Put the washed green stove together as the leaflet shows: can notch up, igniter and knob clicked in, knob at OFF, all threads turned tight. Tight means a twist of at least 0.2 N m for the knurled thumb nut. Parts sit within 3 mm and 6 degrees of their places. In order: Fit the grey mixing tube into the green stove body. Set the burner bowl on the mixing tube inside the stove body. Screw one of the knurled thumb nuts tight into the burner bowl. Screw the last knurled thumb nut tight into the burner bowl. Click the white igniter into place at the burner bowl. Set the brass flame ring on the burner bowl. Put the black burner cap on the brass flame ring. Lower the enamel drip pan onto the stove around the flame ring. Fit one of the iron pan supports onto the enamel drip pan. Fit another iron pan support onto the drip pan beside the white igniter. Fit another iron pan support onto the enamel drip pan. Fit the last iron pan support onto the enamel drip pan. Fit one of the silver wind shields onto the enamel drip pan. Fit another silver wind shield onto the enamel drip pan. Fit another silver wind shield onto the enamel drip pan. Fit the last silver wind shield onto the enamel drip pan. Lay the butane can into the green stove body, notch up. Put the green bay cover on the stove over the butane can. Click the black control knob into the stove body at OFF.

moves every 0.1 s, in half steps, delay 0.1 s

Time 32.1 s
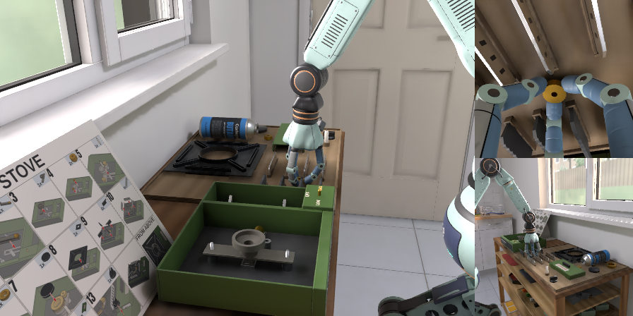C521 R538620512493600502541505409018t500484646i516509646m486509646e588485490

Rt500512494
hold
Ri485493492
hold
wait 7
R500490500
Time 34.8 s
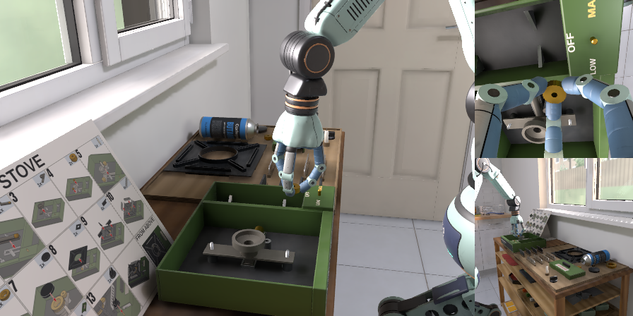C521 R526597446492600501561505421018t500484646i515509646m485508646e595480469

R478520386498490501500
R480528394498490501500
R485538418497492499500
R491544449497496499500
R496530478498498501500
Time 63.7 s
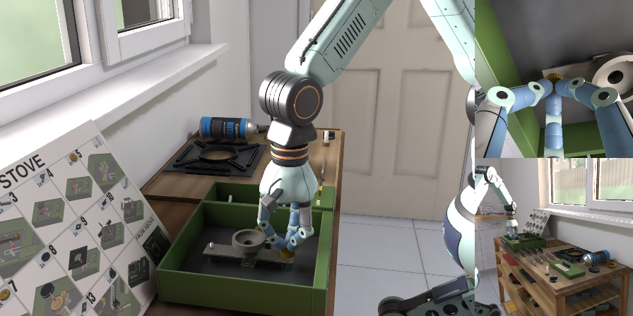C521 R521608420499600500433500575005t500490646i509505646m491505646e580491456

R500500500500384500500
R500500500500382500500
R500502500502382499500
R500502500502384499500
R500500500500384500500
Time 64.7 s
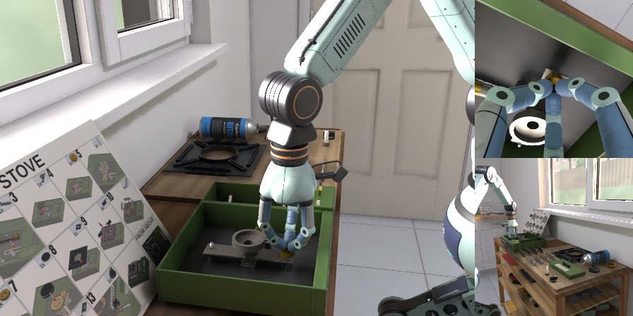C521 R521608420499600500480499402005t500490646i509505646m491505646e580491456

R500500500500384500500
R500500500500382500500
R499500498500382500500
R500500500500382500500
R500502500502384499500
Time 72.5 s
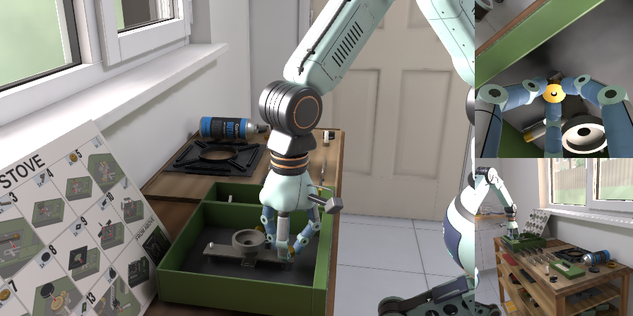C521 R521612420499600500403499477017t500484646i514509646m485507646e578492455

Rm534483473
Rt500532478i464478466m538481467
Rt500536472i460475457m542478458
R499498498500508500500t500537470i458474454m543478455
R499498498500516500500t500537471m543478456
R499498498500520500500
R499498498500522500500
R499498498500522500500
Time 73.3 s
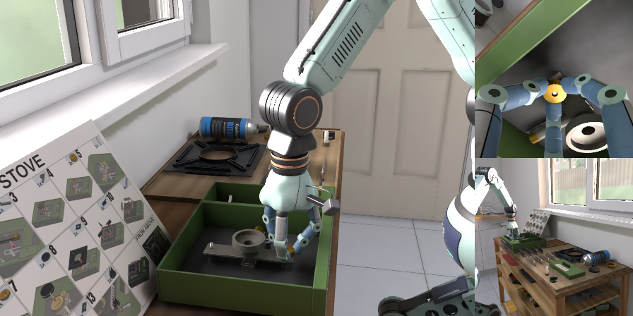C521 R521612421499600500401499487016t500485645i515508646m486508645e578493455

R498498496500522500500
R498498496500522500500
R498498496500520500500i455478454m539475458
R497498495500520500500
R497498495500522500500
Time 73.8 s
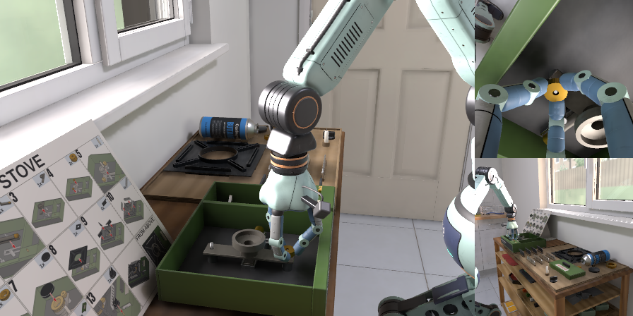C521 R521612421500600500400500506016t500485645i518505646m489510645e578493455

R497498495498522501500
R500498496500522500500t500536472i453480453m536473459
R500498496501516502500
R498498496501512502500i451482453m534471461
R499498498500510500500
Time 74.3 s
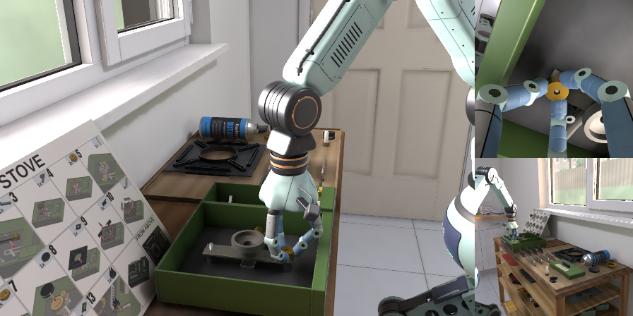C521 R521612420499600499403499525016t500485645i520504646m492512644e578492455

R499498498500508500500t501536473i450483453m533470461
R499498498500508500500
R500498500502508499500t501536472i450484452m532469460
R500498500502508499500t501536472m532468460
R500498500500506500500t501536473i449485452
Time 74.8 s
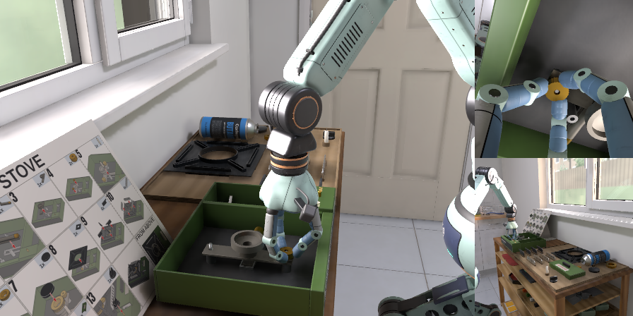C521 R521612420500600499405500531016t500485645i519504646m492512644e578493455

R500498500500508500500t502536472m532467460
R501498502502508499500t502536473i450486452m533466459
R502498504500506500500t502536473
R502498504500508500500t502536473i451487452m533465458
R502498504500512500500t502536473
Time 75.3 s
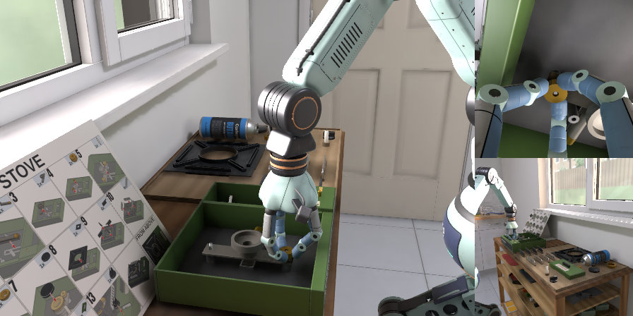C521 R521612420500600499407500537016t500486645i517503645m490513645e578493455

R501498502500518500500t502536473i450488452m533464458
R501498502500520500500t502535473i450489452m532463457
R501498502500520500500t502535473
R501498502500518500500t502535473i451490453m532462457
R501498502500512500500t502535473i451491453m532462456
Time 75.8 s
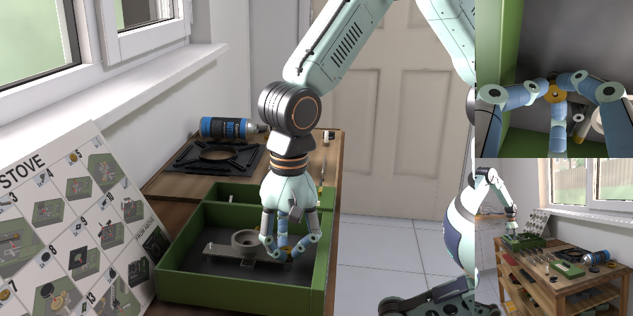C521 R521612420500600499414500550015t500486645i516502645m490513645e578493455

R501498502500508500500t503535473i450491453m532461456
R501498502500508500500t503535473
R502498504500508500500t503535473
R502498504500508500500t503535473i451491453
R501498502500510500500t503535473m534461455
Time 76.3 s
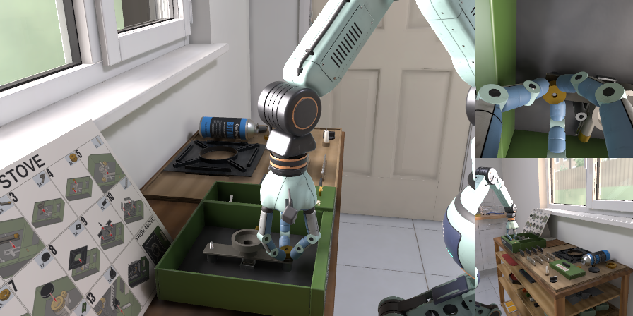C521 R521612420500600500418500557015t500486645i515503645m488512645e578493455

R500500500500498500500t503535473i451492453
Rt503535473m534460454
Rt503535473i452492454
Rt503535473
Rt503534474i455488455m542470454
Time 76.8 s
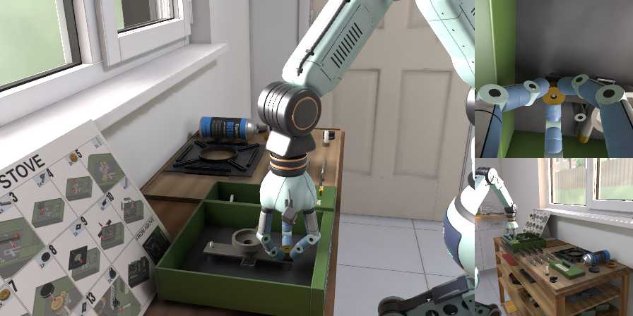C521 R520612420499600500417500556015t500486645i511508645m480504646e578493455

Rt500511494i486471478m527507485
R501498502t500507498i501480500m523508490
R500498500t500481517i530497525m494526519
R500494500t500484515i528495522m497524515
R500488500t500489511i523494515m502521509
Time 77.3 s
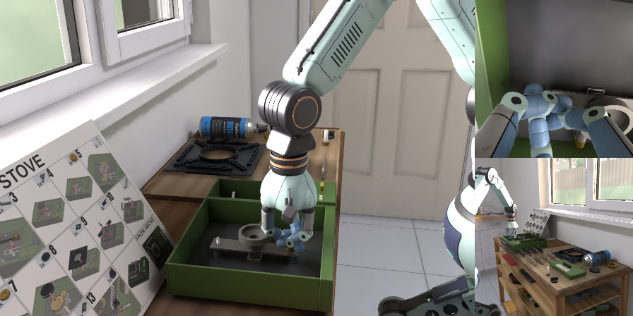C521 R521612420500600500418500557020t500511634i479507629m498479635e578493455

R500484500t500500501i511492505m513510498
R500480500t500494503i517497509m506514502
R500476500
R500476500
R500482500t500495503m507511502
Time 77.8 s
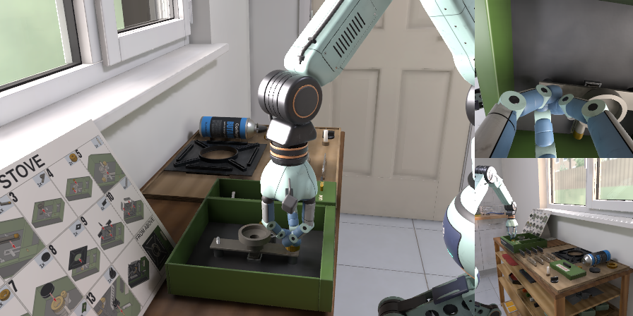C521 R521606420499600500418500557003t500501644i488506639m490490645e581490457

R500490500t500496502i515497507m507511501
Rt500497502i515496506m508510500
Ri514496506
Rt500498501i513496505
hold
Ri510500505m506505499
Rt500494502i512502506m504506500
Rt500488503i517504507m499509501
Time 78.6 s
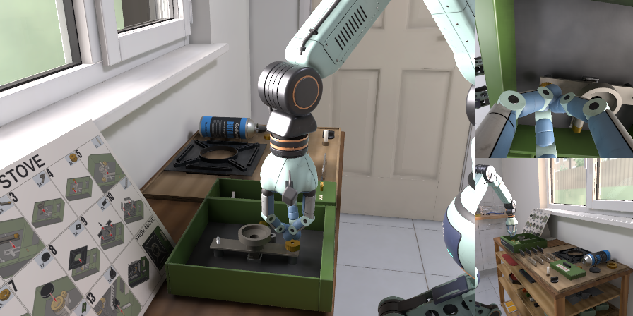C521 R521604420500600500418500557002t500500644i490507639m490490646e581490457

Rt500484502i521506507m494512501
Rt500485502i519506505m494512501
Ri513500502
Ri507497501m500508500
hold
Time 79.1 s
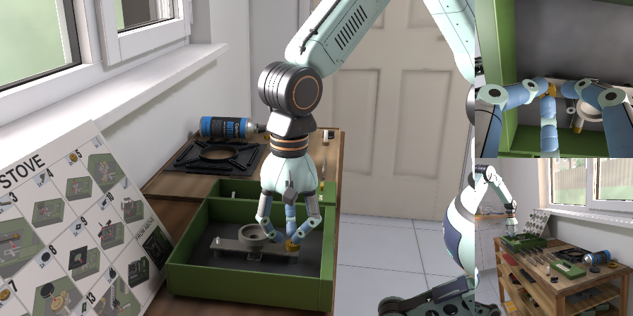C521 R521604420500600500418500557016t500484646i512511646m484502646e581490457

hold
Rt500501500m501502500
hold
hold
R510514520500456500500t500504500i496498500m504498500
R520526537500410500500
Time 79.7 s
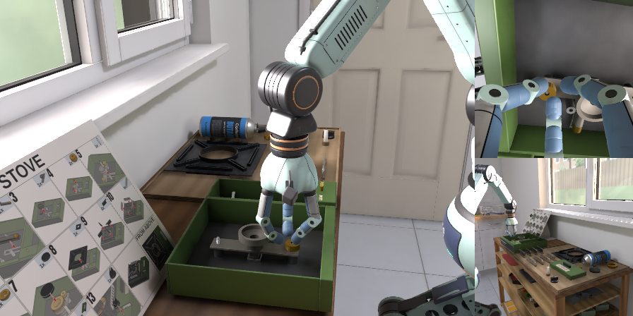C521 R521605420500600500416500554016t500484646i514508646m486508646e581490457

R517518530500394500500t500504500i496497500m504498500
R504506509500394500500t500503499i496497498m504498498
R500500500500392500500t500515492i481489487m519489487
R500500500500392500500t500505497i493496496m507496496
R500500500500392500500t500514492i483490488m518490488
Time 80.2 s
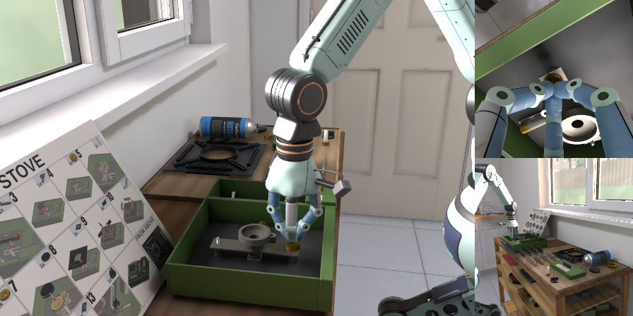C521 R524608425499600499409499458000t500493644i506503643m494503643e582489459

R500500500500394500500t500509496i488493493m512493493
R500500500500392500500t500502499i496498498m504498498
R500500500501392502500t500495502i505503503m495503503
R500500500501394502500t500499500i501501500m499500500
R500500500502394499500
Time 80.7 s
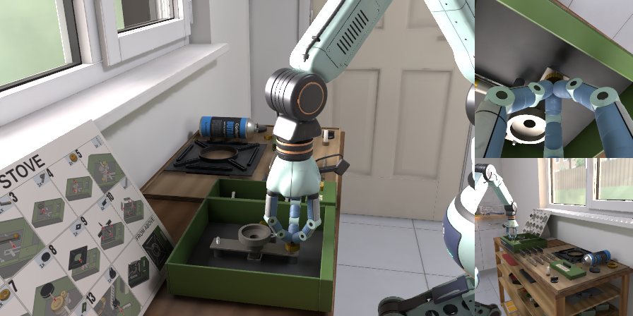C521 R524608425499600499488499401002t500490645i508504645m492504645e582489459

R500500500502394499500t500510495i488493492m512493492
R500500500500392500500t500518489i478487483m522488483
R500500500500392500500t500520487i476486480m525486480
R500500500500392500500t500513492i484491488m517490488
R500502500500392500500t500506496i492495494m509495494
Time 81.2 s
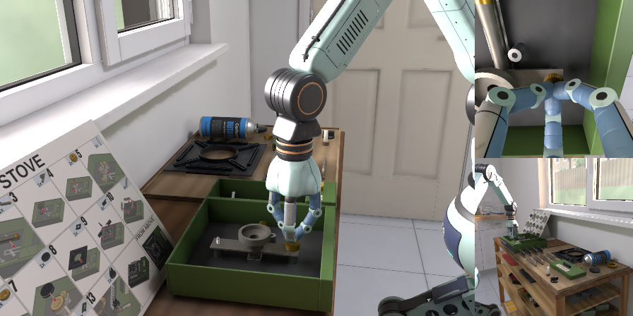C521 R524608425500600499578500437000t500493644i505502643m495502643e582489459

R500500500500392500500t500499500i500499500m501499500
R500500500500394500500t500498501i503501501m498501501
R500500500500402500500i502501501
R500500500500438500500
Rt500511494i487493492m513493491
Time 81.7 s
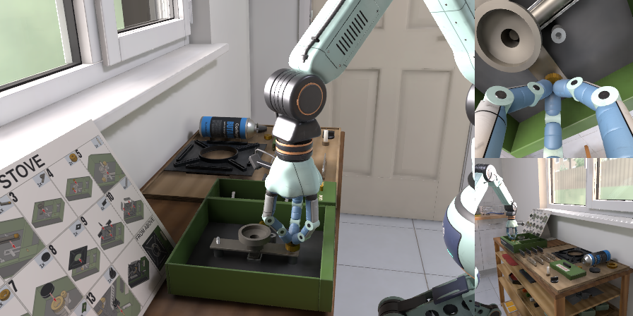C521 R524608425500600500595500530002t500490645i508503644m492503645e582489459

Rt500521486i475486480m525486479
R500500500500500500500t500523484i473485476m527484475
Rt500516490i480489484m520489484
R500502500t500510494i488493491m513493491
R500508500t500503498i496497497m505497497
R500512500500508500500t500497501i504502502m497502502
R500508500500550500500m497502501
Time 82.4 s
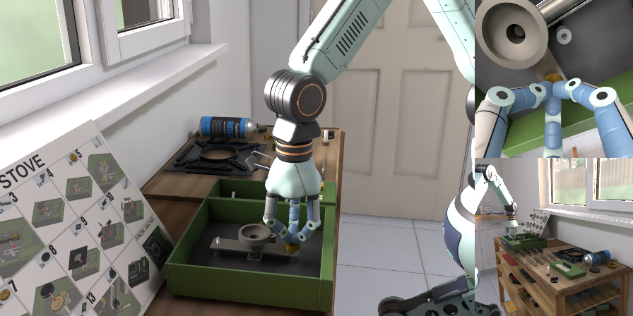C521 R524609425500600500595500531000t500492644i506502643m494502643e581489459

R500506500500594500500t500497501i502501501
R498506501500612500500t500511494i485491489m515491489
R501506502500618500500t500525482i469483471m531482471
R503506501500618500500t500532473i463479456m537479456
R503504501499618498500t500531474i464480458m536479458
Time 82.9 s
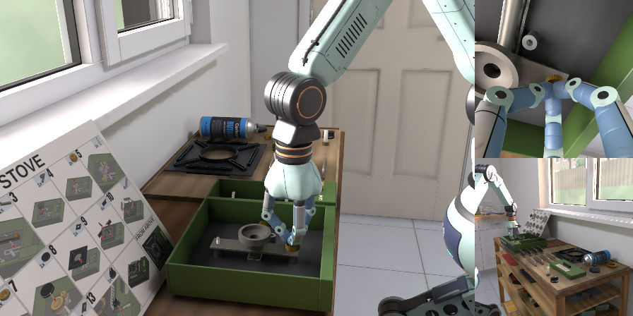C521 R523609425499600499589500454000t500493643i506502642m495503642e581489459

R503504501499618498500
R501504502500620500500i464480459
R503504501500618500500i463480459m535479459
R502504499499618498500
R502504499499618498500t500526480i467483467m532482467
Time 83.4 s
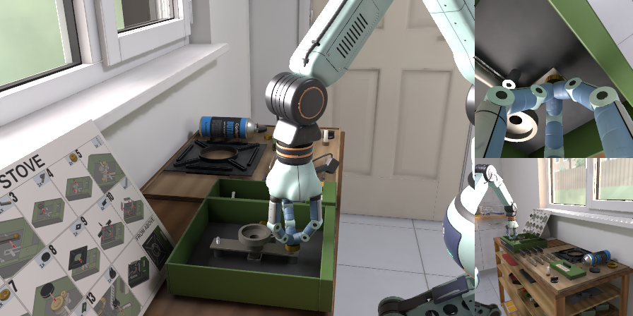C521 R523610425499600499487499401000t500494642i506502642m496503642e581489459

R502504499499618498500t500521485i472486475m527485475
R502504499499618498500t500516489i478489482m521488482
R502504499500618500500t500510494i484493489m514492489
R503504501500618500500t500504497i492497495m507496495
R502504499500620500500t500507496i488495492m511493492
